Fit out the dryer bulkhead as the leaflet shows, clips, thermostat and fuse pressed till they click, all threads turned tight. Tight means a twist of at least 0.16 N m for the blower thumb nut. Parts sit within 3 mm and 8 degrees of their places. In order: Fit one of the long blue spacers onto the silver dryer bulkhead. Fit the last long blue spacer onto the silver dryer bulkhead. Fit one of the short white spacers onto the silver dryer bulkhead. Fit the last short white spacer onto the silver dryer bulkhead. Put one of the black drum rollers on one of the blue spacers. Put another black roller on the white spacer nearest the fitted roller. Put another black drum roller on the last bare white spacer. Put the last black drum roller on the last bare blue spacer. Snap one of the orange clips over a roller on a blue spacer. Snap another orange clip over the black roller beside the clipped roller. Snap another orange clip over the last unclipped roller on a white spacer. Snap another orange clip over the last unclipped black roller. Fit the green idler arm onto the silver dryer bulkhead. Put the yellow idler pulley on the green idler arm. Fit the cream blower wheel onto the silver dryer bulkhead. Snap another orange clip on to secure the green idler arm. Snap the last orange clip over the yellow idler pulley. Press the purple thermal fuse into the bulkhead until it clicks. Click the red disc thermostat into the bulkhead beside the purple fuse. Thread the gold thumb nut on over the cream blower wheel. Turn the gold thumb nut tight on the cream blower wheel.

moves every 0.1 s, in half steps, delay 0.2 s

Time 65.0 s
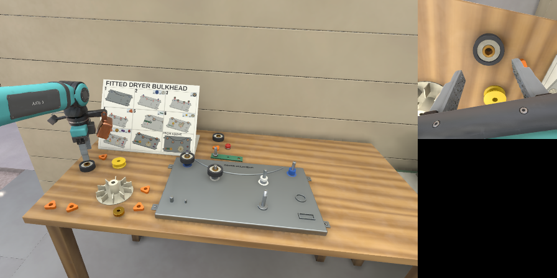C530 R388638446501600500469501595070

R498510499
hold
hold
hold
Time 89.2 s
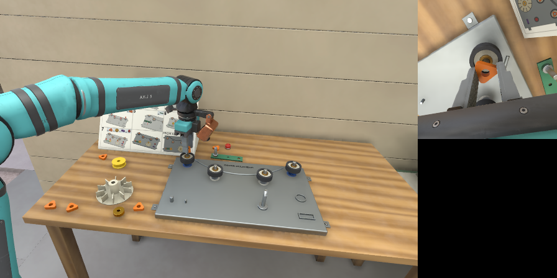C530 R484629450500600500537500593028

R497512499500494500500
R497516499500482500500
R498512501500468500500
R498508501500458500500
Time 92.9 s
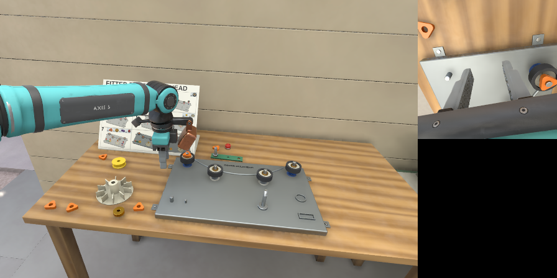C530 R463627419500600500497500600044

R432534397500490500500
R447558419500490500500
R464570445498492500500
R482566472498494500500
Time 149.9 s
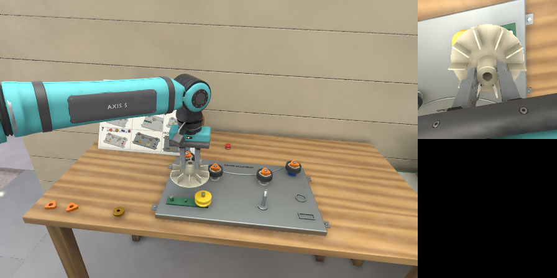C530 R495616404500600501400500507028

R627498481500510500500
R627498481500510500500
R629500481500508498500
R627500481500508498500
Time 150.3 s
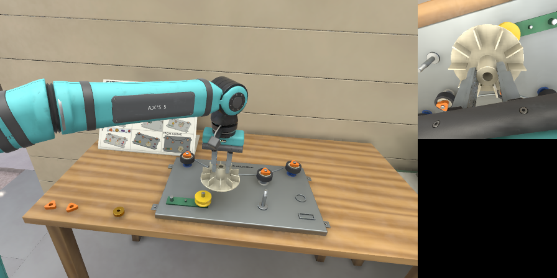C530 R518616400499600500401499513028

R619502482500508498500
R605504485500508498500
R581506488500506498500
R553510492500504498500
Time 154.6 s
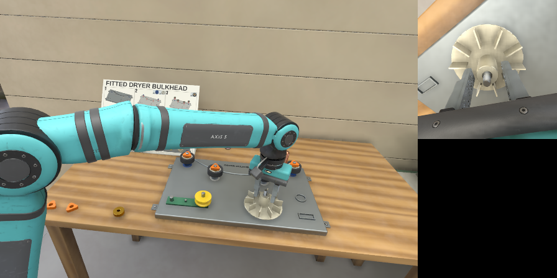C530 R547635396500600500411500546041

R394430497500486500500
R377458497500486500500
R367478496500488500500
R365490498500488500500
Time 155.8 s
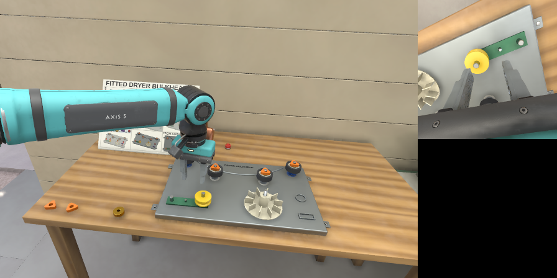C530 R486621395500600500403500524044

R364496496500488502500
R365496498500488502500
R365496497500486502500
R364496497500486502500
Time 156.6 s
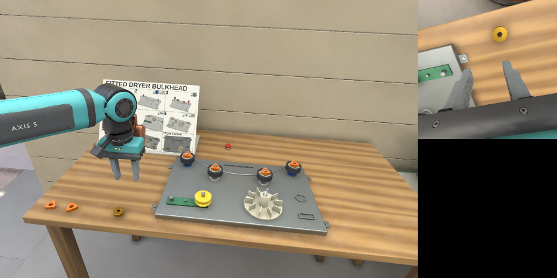C530 R438621394501600500400501508044

R368514497502486502500
R374534498502486502500
R384554499500486502500
R406572499500488502500
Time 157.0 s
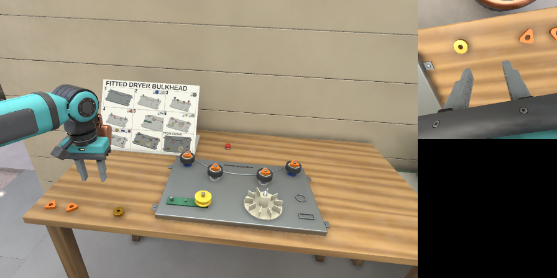C530 R415623394501600500400501500044

R432582499500490502500
R460576500502492502500
R480560501502494502500
R492536499
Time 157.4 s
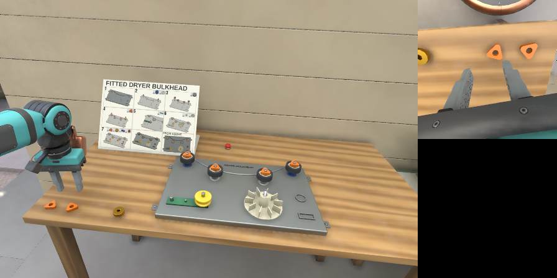C530 R399636394501600500400501492044

R498516500
hold
hold
hold
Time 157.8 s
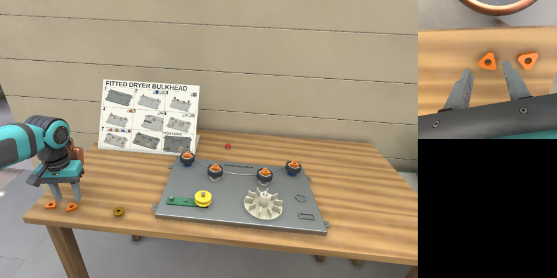C530 R397642394500600500400500490044

hold
hold
R500498500
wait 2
R502516500
R502532500
R502542500498498500500
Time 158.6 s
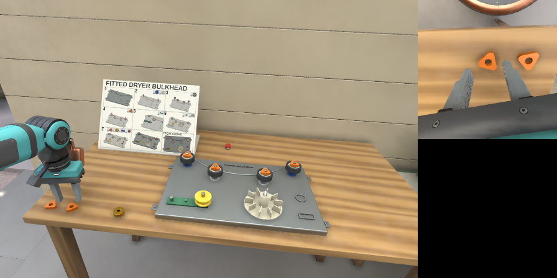C530 R398643394500600500400500490044

R500538500
R500526500
R500514500
hold
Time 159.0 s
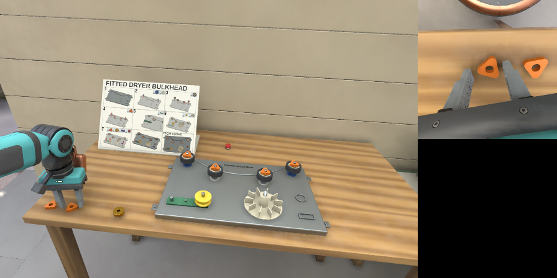C530 R398650394500600499401500489044

hold
hold
R498498498502500500460
R498498498500500500460
R498498498500500500460
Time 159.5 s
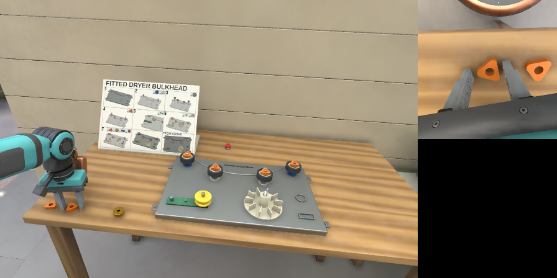C530 R398651394500600499401500489044

R500498500500500500490
R500486500500502500490
R502466500500504500490
R518440500500508500500
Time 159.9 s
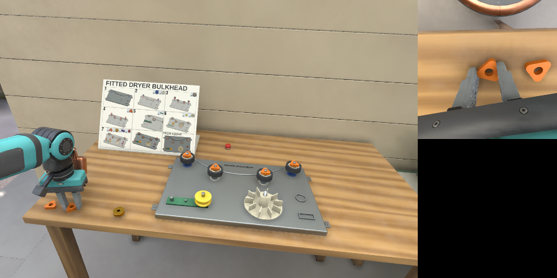C530 R398651394500600500401500489028

R546424502500512500500
R578426505500516500500
R606444507500518498500
R624468509500520498500
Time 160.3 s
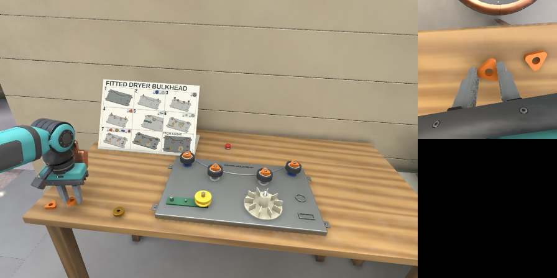C530 R403641394499600500400499495028

R632484510500520498500
R634494509498522498500
R637498507498520498500
R635500507498520498500
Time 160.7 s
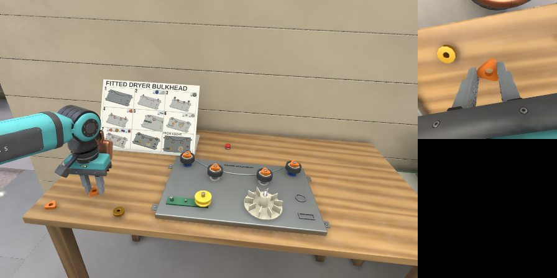C530 R424635396499600501400499507028

R636500506500520498500
R634500507500522498500
R635500506500520498500
R626502508500520498500
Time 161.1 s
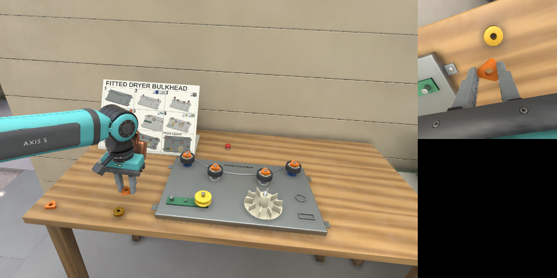C530 R447636398499600500402499519028

R613506507500516498500
R588510504499514498500
R561512502
R534510501499506498500
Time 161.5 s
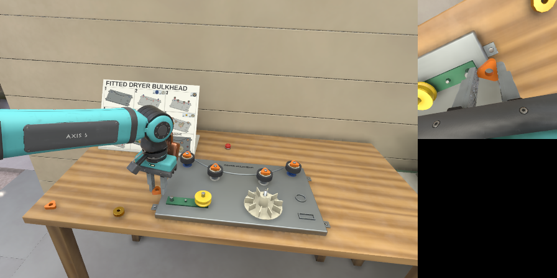C530 R469636399499600500405499530028

hold
R502500499
hold
hold
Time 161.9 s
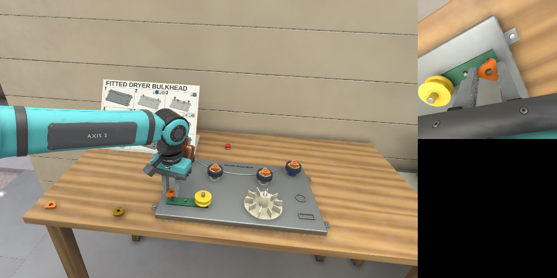C530 R476639400500600500406500534028

hold
R500504500
R498510501
R497514499502514499500
R497510499502530499500
R499508496500542500500
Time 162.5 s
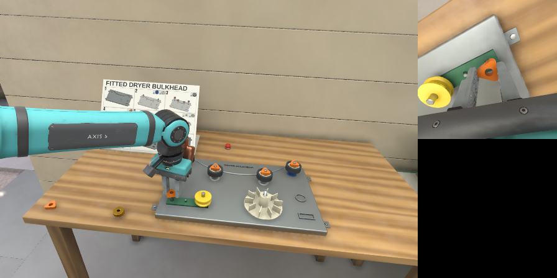C530 R476640400500600500406500534028

R499508498500542500500
R499506498499530498500
hold
hold
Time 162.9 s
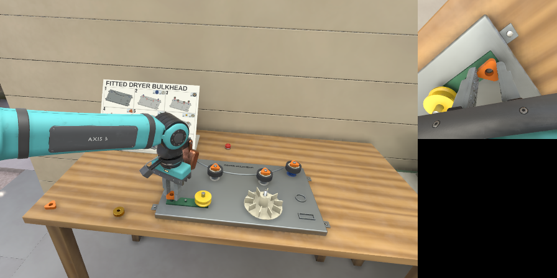C530 R475641399499600500416500555028

hold
hold
R500510500
R500520500
R500530500
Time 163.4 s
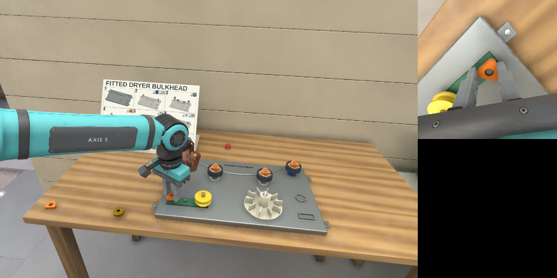C530 R475642399500600500419500558028

R500530500
R500528500
R500526500
R500510500
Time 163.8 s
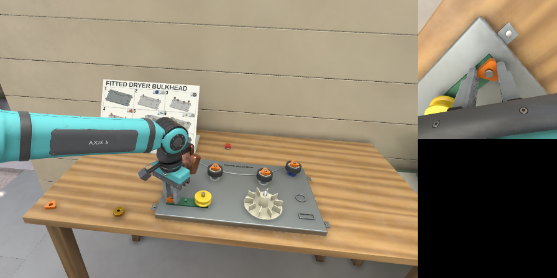C530 R475645399500600500419500558028

R500492500
R500488500
hold
hold
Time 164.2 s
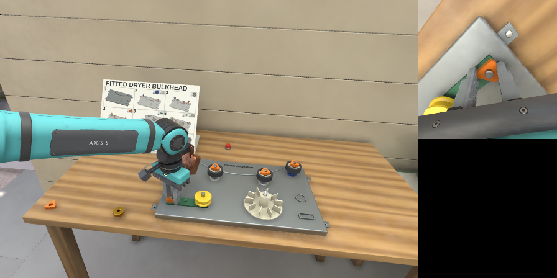C530 R475645399500600500419501558028

R500488500501500502513
hold
hold
hold
R497494500
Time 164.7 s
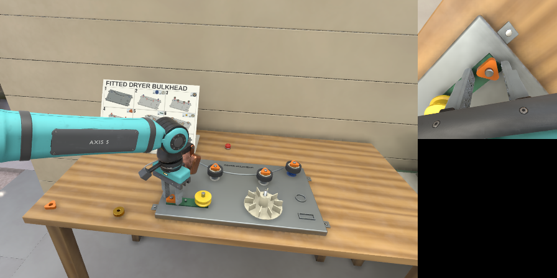C530 R476644400500600500419500558041

R494476499
R483456497500498500503
R448448496499496498500
R408456495500494500500
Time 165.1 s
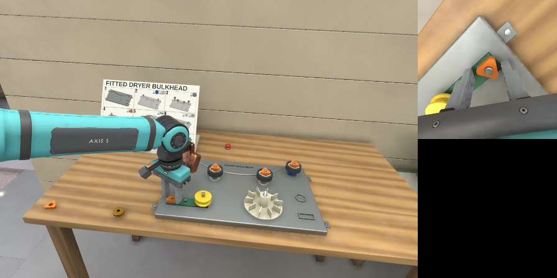C530 R475641400500600500419500558044

R376472494502492499500
R365486494500492500500
R362494491500492500500
R361498492500494500500
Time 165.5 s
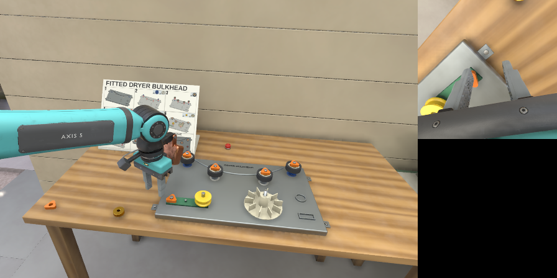C530 R456636399501600500416500554044

R362498491501494502500
R361498492501494502500
R362498493501492502500
R361500494501492502500
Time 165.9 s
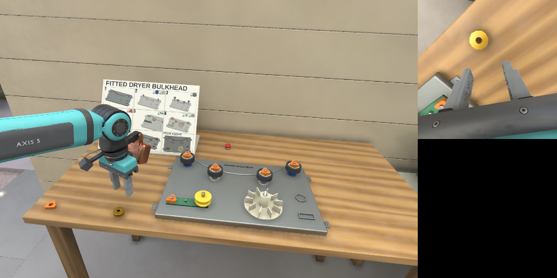C530 R432636397501600500414501551044

R362498492501492502500
R361498493499492503500
R365500492
R372504493499494503500
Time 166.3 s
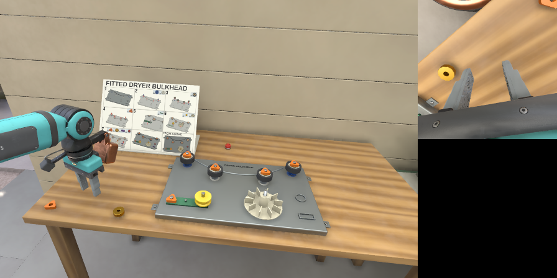C530 R408636396501600500412501547044

R384512493501494502500
R396522495501494502500
R424530495501496502500
R454534498
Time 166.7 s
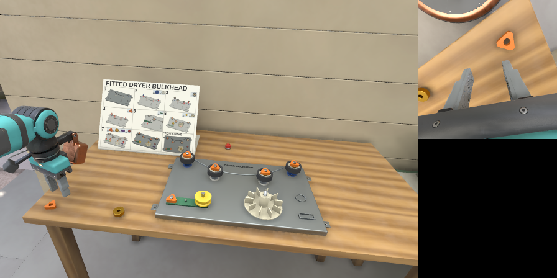C530 R387638395501600500410501544044

R480526501501498502500
hold
hold
hold
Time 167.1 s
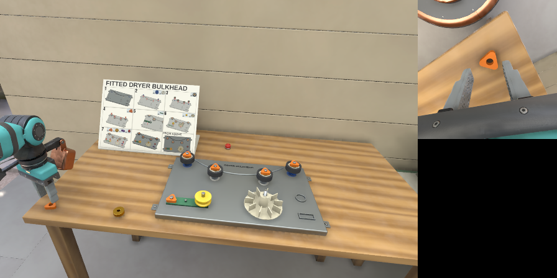C530 R381643395501600500409501542044

R497512499
R497528499
R498540501
R500538500
R500526500501500502500
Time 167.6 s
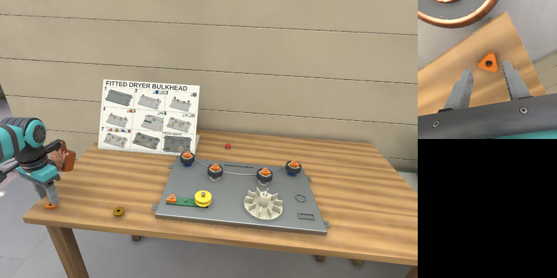C530 R381647395501600500409500542044

R499514498
hold
hold
hold
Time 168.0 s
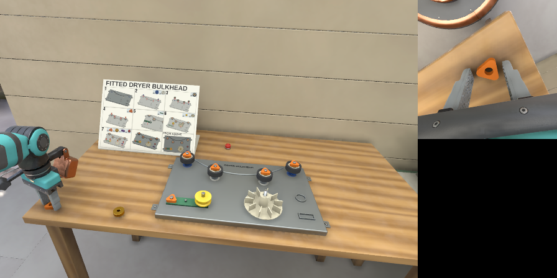C530 R381651395500600500409500542044

R500498500500500500460
R500498500500500500460
R500498500500500500460
R499498498500500500490
